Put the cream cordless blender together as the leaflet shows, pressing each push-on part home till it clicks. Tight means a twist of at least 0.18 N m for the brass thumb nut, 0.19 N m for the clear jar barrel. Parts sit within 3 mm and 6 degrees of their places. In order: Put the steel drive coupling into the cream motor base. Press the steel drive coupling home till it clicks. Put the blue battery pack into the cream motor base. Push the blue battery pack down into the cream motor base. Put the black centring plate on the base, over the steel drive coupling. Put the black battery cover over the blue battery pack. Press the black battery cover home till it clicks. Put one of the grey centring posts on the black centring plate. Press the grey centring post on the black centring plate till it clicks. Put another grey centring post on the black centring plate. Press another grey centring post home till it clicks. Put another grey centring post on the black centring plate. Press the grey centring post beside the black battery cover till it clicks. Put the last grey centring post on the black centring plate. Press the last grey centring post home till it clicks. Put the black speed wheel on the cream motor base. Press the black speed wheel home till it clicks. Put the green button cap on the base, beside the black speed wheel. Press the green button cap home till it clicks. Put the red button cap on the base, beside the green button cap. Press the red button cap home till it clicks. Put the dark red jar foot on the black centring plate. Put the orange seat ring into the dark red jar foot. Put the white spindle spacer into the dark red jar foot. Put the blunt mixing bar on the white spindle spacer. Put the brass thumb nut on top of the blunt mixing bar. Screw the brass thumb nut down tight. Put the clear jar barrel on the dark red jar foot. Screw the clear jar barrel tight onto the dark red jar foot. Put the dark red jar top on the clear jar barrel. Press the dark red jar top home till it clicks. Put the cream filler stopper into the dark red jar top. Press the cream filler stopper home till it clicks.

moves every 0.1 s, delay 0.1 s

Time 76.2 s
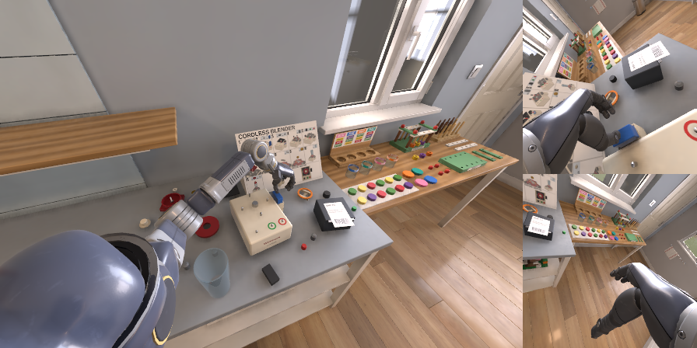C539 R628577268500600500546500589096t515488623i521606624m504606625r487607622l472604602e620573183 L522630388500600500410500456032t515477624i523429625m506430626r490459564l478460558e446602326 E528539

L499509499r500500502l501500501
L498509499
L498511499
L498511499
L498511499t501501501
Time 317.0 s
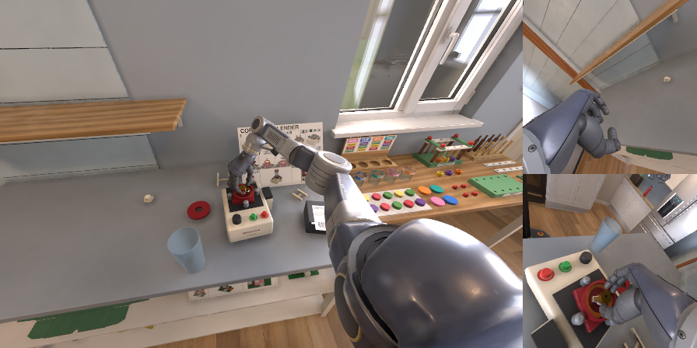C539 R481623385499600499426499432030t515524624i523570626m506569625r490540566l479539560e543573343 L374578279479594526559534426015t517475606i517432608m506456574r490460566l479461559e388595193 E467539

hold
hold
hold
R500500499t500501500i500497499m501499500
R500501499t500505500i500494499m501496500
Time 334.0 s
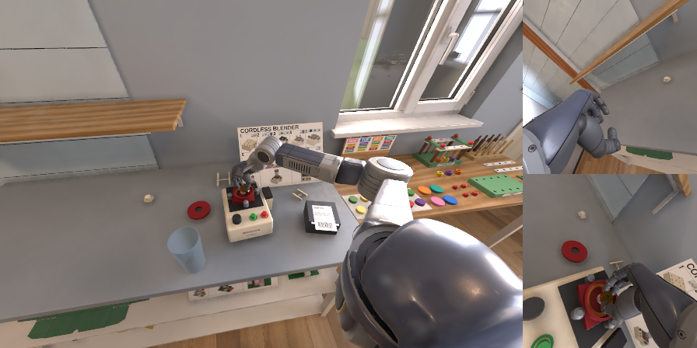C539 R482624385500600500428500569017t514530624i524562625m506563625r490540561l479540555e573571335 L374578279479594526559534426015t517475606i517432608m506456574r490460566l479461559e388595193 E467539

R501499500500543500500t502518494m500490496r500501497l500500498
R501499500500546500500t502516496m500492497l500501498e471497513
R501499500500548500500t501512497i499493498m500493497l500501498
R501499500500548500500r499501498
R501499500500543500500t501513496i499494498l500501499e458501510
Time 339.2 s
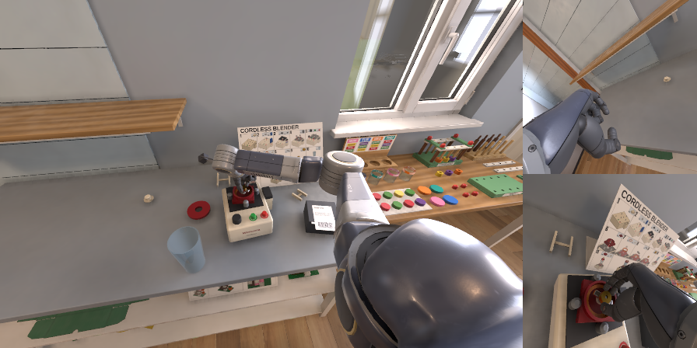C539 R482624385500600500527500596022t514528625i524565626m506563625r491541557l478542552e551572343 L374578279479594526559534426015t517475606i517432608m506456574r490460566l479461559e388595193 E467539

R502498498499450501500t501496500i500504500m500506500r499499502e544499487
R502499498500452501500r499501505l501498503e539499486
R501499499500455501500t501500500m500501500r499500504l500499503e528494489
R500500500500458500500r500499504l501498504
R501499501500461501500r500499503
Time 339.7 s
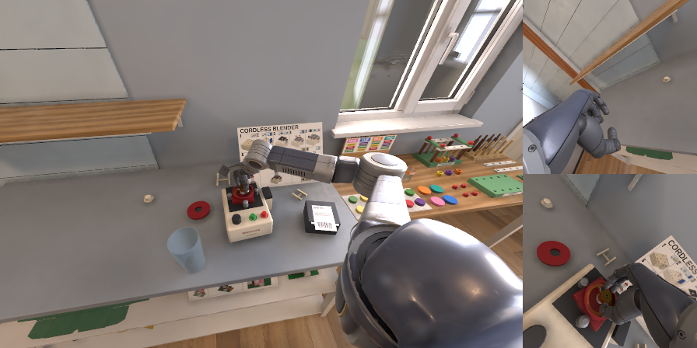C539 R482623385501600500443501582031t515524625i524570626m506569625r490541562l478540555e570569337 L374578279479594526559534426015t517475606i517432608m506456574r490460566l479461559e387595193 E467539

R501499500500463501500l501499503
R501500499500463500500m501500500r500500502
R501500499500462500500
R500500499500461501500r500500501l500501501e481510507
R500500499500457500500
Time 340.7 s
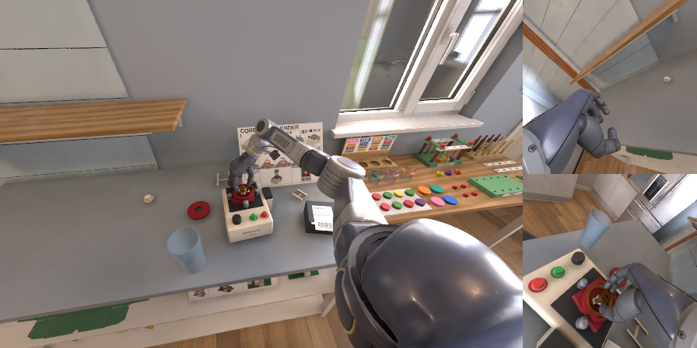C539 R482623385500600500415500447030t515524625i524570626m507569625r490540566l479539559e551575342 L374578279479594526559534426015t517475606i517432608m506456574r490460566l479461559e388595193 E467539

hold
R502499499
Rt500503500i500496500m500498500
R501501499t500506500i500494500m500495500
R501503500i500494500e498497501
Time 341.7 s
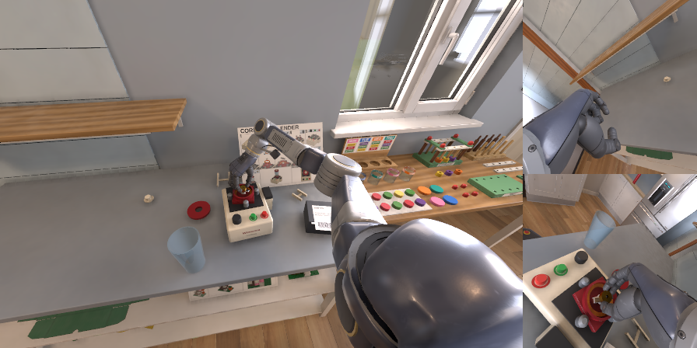C539 R482624385500600500415500447018t515530624i524563626m506564625r490540566l479539559e549574343 L374578279479594526559534426015t517475606i517432608m506456574r490460566l479461559e388595193 E467539

R501499499500524500500i497484494m500488495r500500497
R501499499500528500500m500488495r500500497l501501497
R501499499500529500500t503522492i498487496m500490496r500500497e528503491
R501499499501529500500t503519494i498488497m500491497r500500497l500500498
R500499500500529500500r500500497l500500498
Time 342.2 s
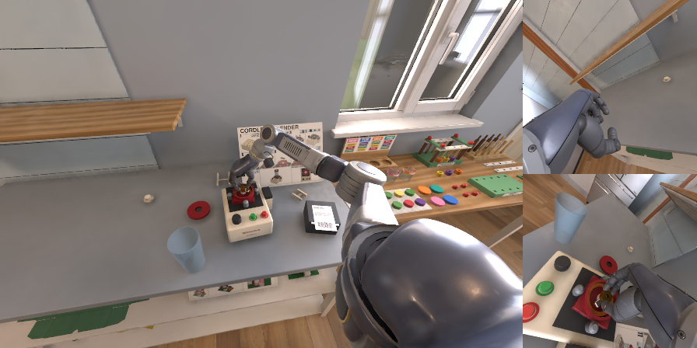C539 R482624385500600500400500492016t514532624i524563625m506564625r490540561l479540555e563577339 L374578279479594526559534426015t517475606i517432608m506456574r490460566l479461559e388595193 E467539

R500499500500526501500i497488496l500500498e516496494
R501499500500522501500t503521492r500501498l500501498
R501499500500514500500t504523491i497488495
Rt504524491i498487495m499490496r500501499l500501499
R501499500500501500500t504527490i497485495m499488495r500501499l500501499
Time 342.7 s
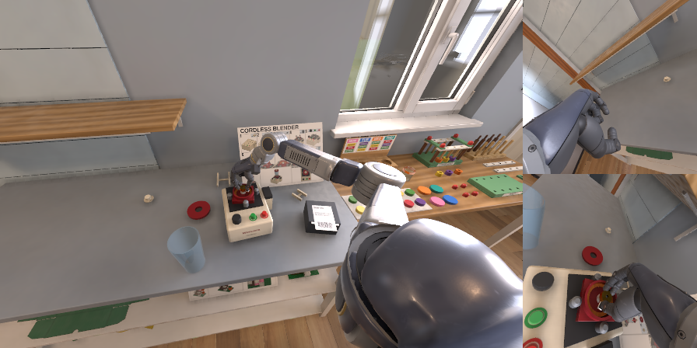C539 R482624385500600500405500530016t514532624i524563625m506563625r490540558l479541552e571575336 L374578279479594526559534426015t517475606i517432608m506456574r490460566l479461559e388595193 E467539

Rt505528488i497484494
Rt504524491i497487496m500490496
Rt502510497i499494498m500496498
Rt500499500i501500500m500501500
Rt500498500i500502500m500502500
R500498499t500497500i500503500m500503500
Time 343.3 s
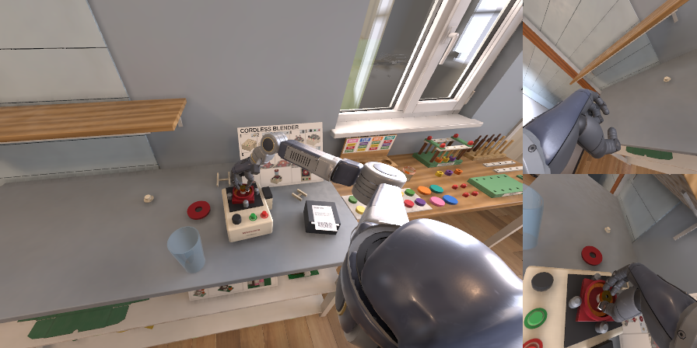C539 R482624385500600500405500530019t514530624i525564626m505564625r490541557l478542551e572575336 L374578279479594526559534426015t517475606i517432608m506456574r490460566l479461559e388595193 E467539

Rt500497500i499504500m500504500
Rt500495500i499504499m500504500r500500503l500500502
Rm501503500r500499504l501498505
Rl500499503
R501499499t501499500r500499505l501497504
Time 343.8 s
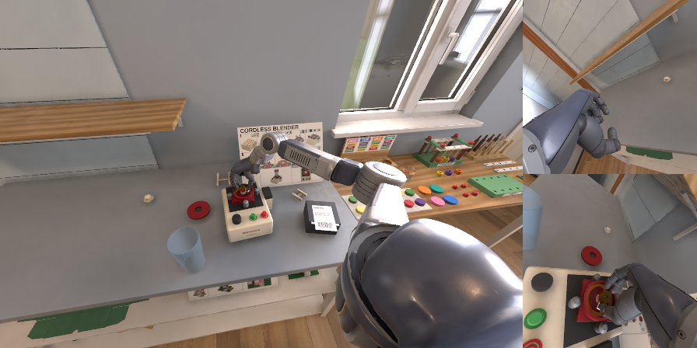C539 R482623385500600500405500530029t514525624i524569625m506569625r491541560l479540554e571575336 L374578279479594526559534426015t517475606i517432608m506456574r490460566l479461559e388595193 E467539

hold
Rt501503500i500499500m500498500r499500505l500499504
R501500499t500505500i500497500m500496500
R501501499m500496500l500501502
R501501499500501500500t500504500i500497500m500496500
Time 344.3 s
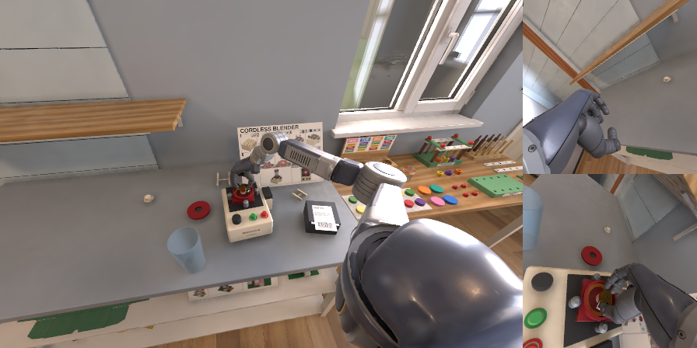C539 R482624385500600500405500530025t515528624i524568625m506566625r490540566l478539559e572575336 L374578279479594526559534426015t517475606i517432608m506456574r490460566l479461559e388595193 E467539

Rt500504500i500497500m500496500
R501500498500503500500i500497500m500496500
R501500498500507500500t500502499i499500500m500499499
R501500499500516500500t501513496i499495499m500494498r500500498l500500498e504490500
R501500499500524500500t503523491i498489497m499489495r500500497l501500497
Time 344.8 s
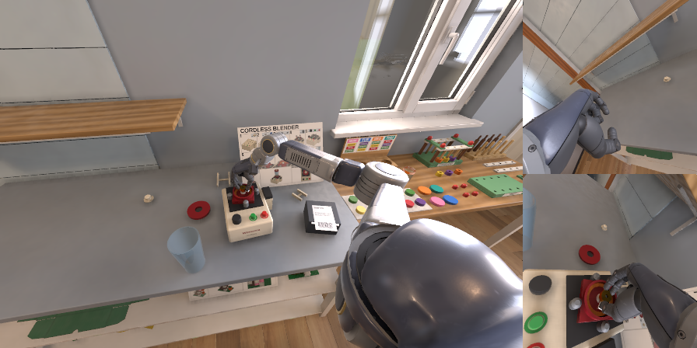C539 R482624385500600500408500539020t515530624i524566625m506564625r490540566l479539560e572575335 L374578279479594526559534426015t517475606i517432608m506456574r490460566l479461559e388595193 E467539

R500499498500528500500t504527489i498487495m499487494
R500499499500529500500t505526490i498486496m499486494r500500497l501501497
R500499499500529500500r500500497
R500498499500530500500l500500498e490492506
R500499499500527500500r500500497l500500498
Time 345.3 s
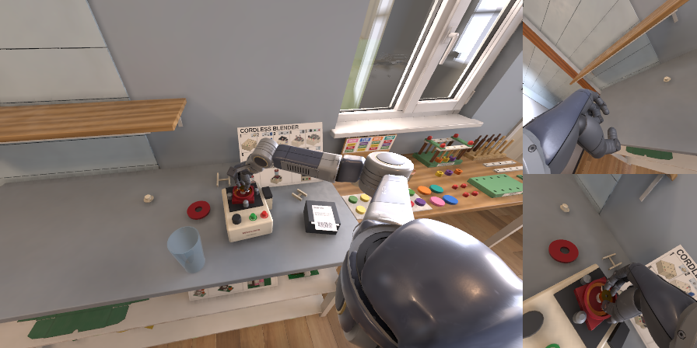C539 R482624385500600500441500581015t513533623i524564625m505562625r490540562l479540555e573568336 L374578279479594526559534426015t517475606i517432608m506456574r490460566l479461559e388595193 E467539

R500499500501522500500
R501499500501514500500t508526490r500501497l500501498
R501499500500506501500
hold
Rt510526489i498488495r500501498l500501498
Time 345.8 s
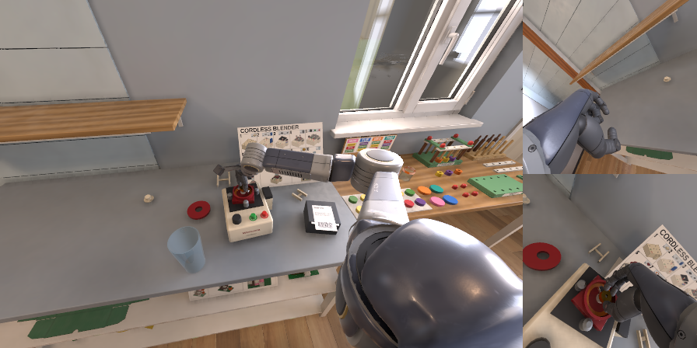C539 R482624385500600500465500594015t511533623i524564625m505562625r490541558l478541553e568567338 L374578279479594526559534426015t517475606i517432608m506456574r490460566l479461559e388595193 E467539

Rt509523491i498489496m500489495r500501499l500501499
Rt503510497i499496498m500495498
R500498499t499500500i500501500m500501500r500499501l500499501
Rt499498500i500502500m500503500e499494501
Rt500497500i500503500m500504500
Rt500497500i500504500m500504500
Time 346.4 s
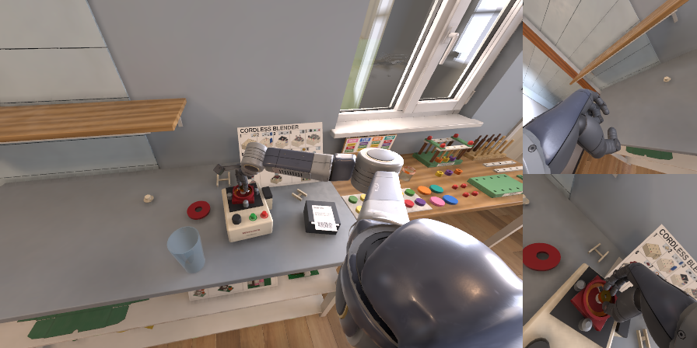C539 R482624385500600500465500594019t511531624i524565625m505563625r490541558l478541552e568566338 L374578279479594526559534426015t517475606i517432608m506456574r490460566l479461559e388595193 E467539

R500499499t502494500m500504500r500500503l501499502
Rt503495500m501503500r500500504l501498503
Rr500499504l501499505
Rr500500502
Rt501500501r500500502
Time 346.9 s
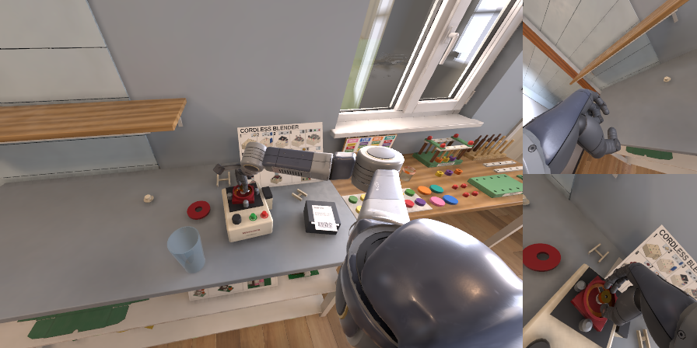C539 R482623385500600500465500594029t514525624i524569625m506569625r490540562l479539555e568565338 L374578279479594526559534426015t517475606i517432608m506456574r490460566l479461559e388595193 E467539

Rt501501501i499499501m500498501r500501504l500500503
R501500499t501504500i499496500m500496500
R501501498t501505500m500495500
Rt500505500i500495500m500495500
R501500499500501500500t500504500i500496500m500495500
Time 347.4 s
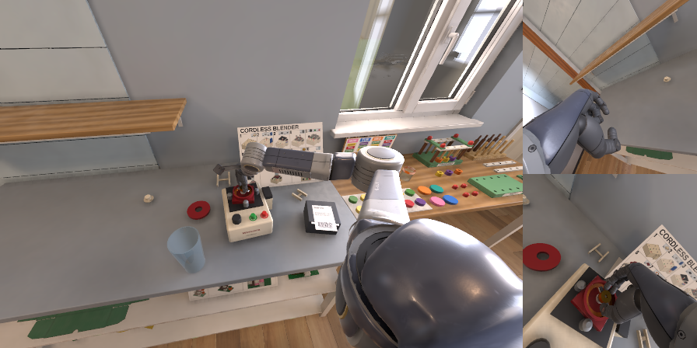C539 R482624385500600500465500594024t515527624i523566625m506565625r490540566l478539560e568566338 L374578279479594526559534426015t517475606i517432608m506456574r490460566l479461559e388595193 E467539

R501499499500504500500t500501500i500501500m500501500
R501499499500508500500t501509498i499497499m500496498r500500499l500500499
R501500498500515500500t502520493i499491497m499490495r500500497l501500497
R501500499500524500500t503528488i498485495m499485493
R500499499500528500500t504526489r500500497l501501497
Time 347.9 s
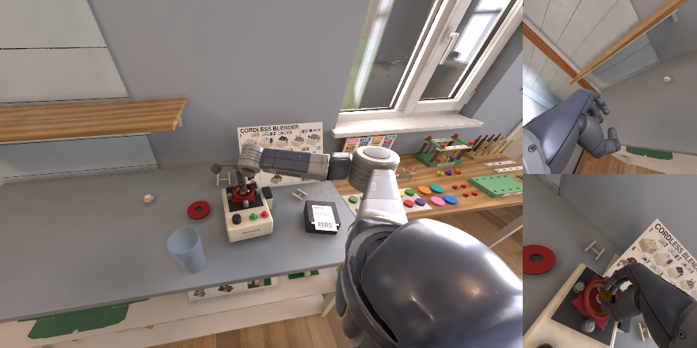C539 R482624384500600500478500598019t515531624i524565625m506564625r490541565l479539559e566566339 L374578279479594526559534426015t517475606i517432608m506456574r490460566l479461559e388595193 E467539

R500499500500529499500t504526490i497485495m500486494r500500497l501500497e470498509
R501500500500530499500i497485495m500485494l501500498
R502500500500529500500t508525490r500500497l500500498
R503500499500526500500
R503500499500522500500t511525490r500500497l500500498e476501503
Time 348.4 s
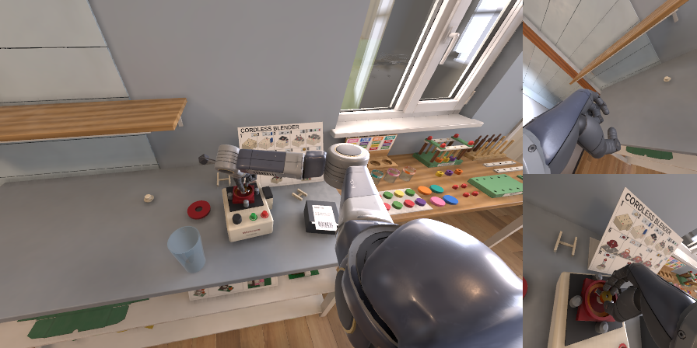C539 R482623385500600500532500595014t510534623i525563625m506563625r490540561l479539555e551567343 L374578279479594526559534426015t517475606i517432608m506456574r490460566l479461559e388594193 E467539

R501503498500514500500t506521491i498491497l500501498
hold
Rt506522491i498491497m499487494r499501498l500501499
hold
Rl500501499
Rt505516494i499494498m500491496r500500501l500500501
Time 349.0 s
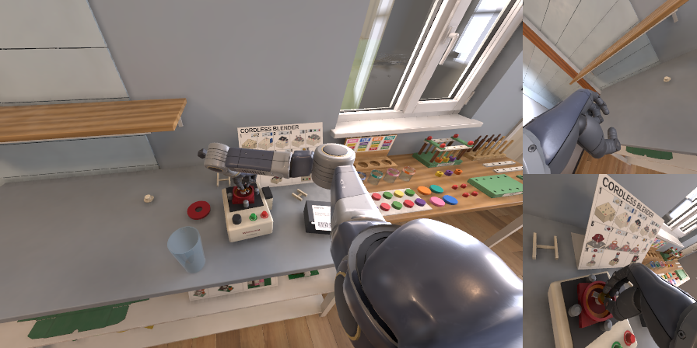C539 R482623385500600501553499585006t512538622i523558624m505560625r490541557l478541552e545567344 L374578279479594526559534426015t517475606i517432608m506456574r490460566l479461559e388595193 E467539

Rt504502499i500502500m501500499r501498503l501499504
R502502499t503489502i500509502m501508501r500499505l501498506
Rt503486502i500511502m501510501l500499505
R501502499t503484503i500512502r500500503l500499504
Rt502484502i500505500r500500502l500500502
Rt502487502i500501500r500500502
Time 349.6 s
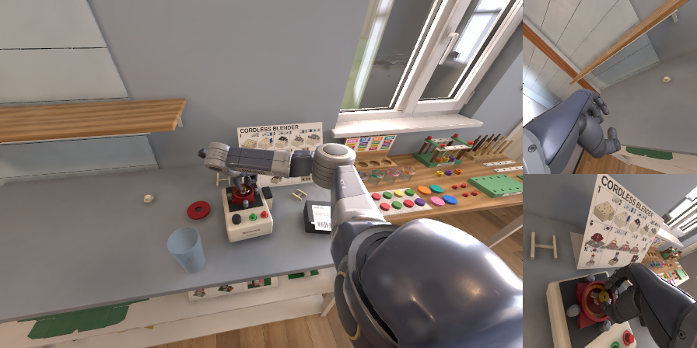C539 R482623385500600501553499585029t515526624i523570626m507570626r490540562l478539558e545567344 L374578279479594526559534426015t517475606i517432608m506456574r490460566l479461559e388595193 E467539

Rt500499500m500499500r500500502l500500501
Rt499504500i500499500r500500502
Rr500500502
R501499499500499500500
R501499500500488500500l501500500
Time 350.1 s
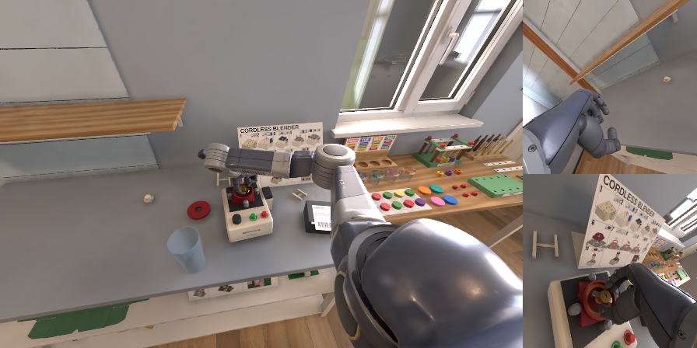C539 R482623384500600501552500585031t515524625i523570625m507569626r490540565l478539560e545567344 L374578279479594526559534426015t517475606i517432608m506456574r490460566l479461559e388595193 E467539

R501499500500474500500
R501499499500460500500e537494494
R501499499499450501500
R502498499499449501500e545500486
R501499499500452501500e535495487
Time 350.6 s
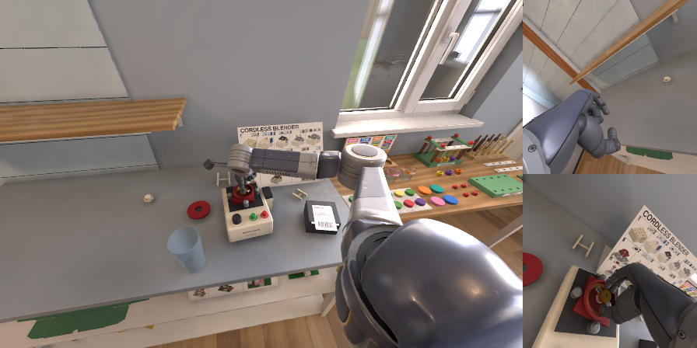C539 R482623384500600499488501599030t515524625i523570625m507569626r490540566l479539560e560566341 L374578279479594526559534426015t517475606i517432608m506456574r490460566l479461559e388594193 E467539

R501500500501456501500
R500499500501460501500e519500491
R500498500500463501500
R501498500500464500500
R501500500500464500500
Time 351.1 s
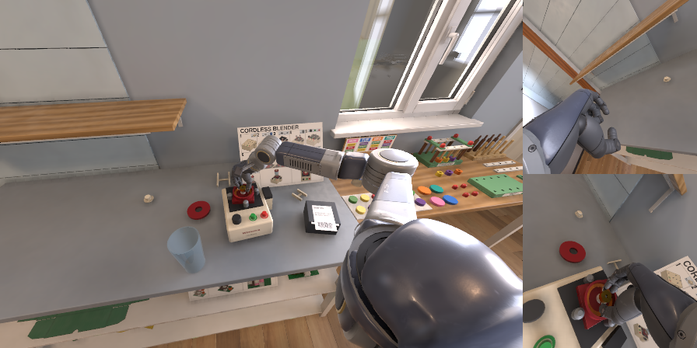C539 R482623385500600500421500561030t515524625i523570625m507569626r490540566l479539560e574565336 L374578279479594526559534426015t517475606i517432608m506456574r490460566l479461559e388595193 E467539

R501500499500464500500
R500499499500462500500
R500499499501456500500e468522510
R500500499501451500500
R500501498500453500500
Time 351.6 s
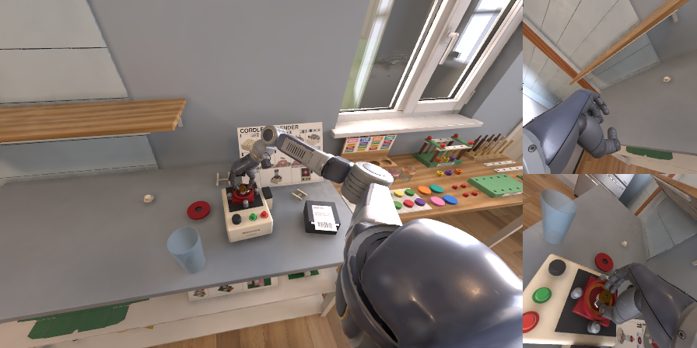C539 R482623385500600500401500489030t515524625i523570625m507569626r490540566l479539560e566577338 L374578279479594526559534426015t517475606i517432608m506456574r490460566l479461559e387595193 E467539

R500499499500460500500
R501499499500475500500
hold
hold
R502499499
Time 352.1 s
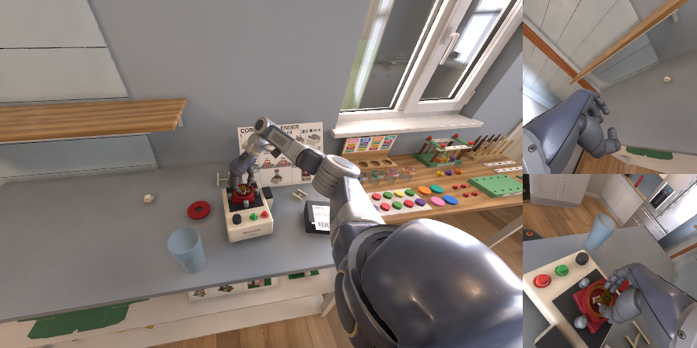C539 R482623384500600499418499443030t515524625i523570625m507569626r490540566l479539560e548575342 L374578279479594526559534426015t517475606i517432608m506456574r490460566l479461559e388595193 E467539

Rt500504500i500497500m500496500
R500501500t500506500i500495500m500494500
R500503501t500506500i500495500m500494500
Rt500506500i500495500m500499500
R501500500501501500500t500500499i500495500m500500499
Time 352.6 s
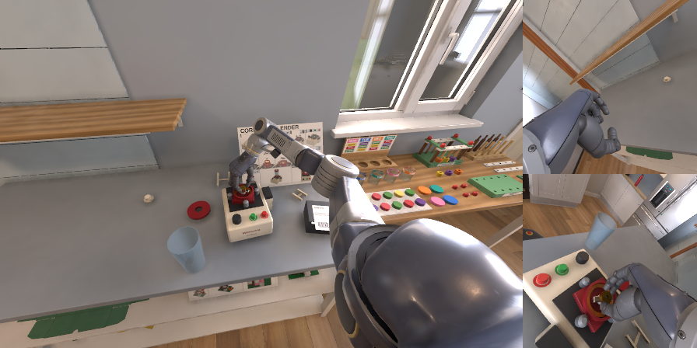C539 R482624385500600500417500444021t515529625i523565626m507565626r490540566l479539560e548575342 L374578279479594526559534426015t517475606i517432608m506456574r490460566l479461559e388595193 E467539

R501500500501504500500t501510497i500495499m499493498r500501499l500500499
R501500499500508500500t501519494i499491497m499488496r500500497l500500497
R501500499500517500500t502524492i498489496m499487495
R501500499500525500500t502520493i498491496m500490495r500500497e528506493
R501499499500528501500t504523492i498489496m500489495r500500497l501501497
